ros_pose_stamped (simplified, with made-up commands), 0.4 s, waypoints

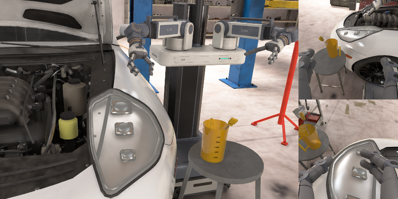R 520 -509 995, 77 4 -64, 18 -97 15, 54, tips 0 -40 146, 12 31 147, -12 31 147. L 521 84 1051, 20 -89 -42, -97 -22 1, 126, tips 0 75 145, 12 -74 147, -12 -74 147. Camera 1717 -826 1330, -90 26 -35, 27 96 4
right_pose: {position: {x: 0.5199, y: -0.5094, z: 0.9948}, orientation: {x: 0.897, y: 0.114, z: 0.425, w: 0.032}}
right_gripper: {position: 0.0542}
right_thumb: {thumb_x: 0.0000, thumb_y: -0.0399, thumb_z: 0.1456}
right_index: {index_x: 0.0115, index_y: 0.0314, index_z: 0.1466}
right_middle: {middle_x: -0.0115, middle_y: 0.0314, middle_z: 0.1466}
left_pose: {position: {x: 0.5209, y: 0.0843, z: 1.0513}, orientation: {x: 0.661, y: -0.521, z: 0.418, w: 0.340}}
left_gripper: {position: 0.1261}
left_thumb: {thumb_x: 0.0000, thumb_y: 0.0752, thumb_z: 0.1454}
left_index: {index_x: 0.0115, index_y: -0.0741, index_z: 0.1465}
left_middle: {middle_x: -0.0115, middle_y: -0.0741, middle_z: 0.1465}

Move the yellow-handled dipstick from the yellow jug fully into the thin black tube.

right_pose: {position: {x: 0.6007, y: -0.4429, z: 0.9953}, orientation: {x: 0.923, y: 0.119, z: 0.364, w: 0.038}}
right_gripper: {position: 0.0407}
right_thumb: {thumb_x: 0.0000, thumb_y: -0.0329, thumb_z: 0.1457}
right_index: {index_x: 0.0115, index_y: 0.0284, index_z: 0.1467}
right_middle: {middle_x: -0.0115, middle_y: 0.0284, middle_z: 0.1467}
left_pose: {position: {x: 0.5208, y: 0.0843, z: 1.0514}, orientation: {x: 0.661, y: -0.522, z: 0.419, w: 0.340}}
